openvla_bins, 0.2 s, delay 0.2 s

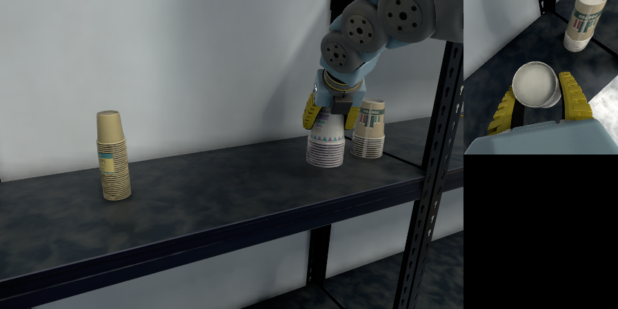R 197 -65 750, 4 48 87, 100 2 -6, 60. Camera 316, 0 -94 -35

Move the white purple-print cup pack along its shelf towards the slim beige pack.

92 132 119 129 109 121 139
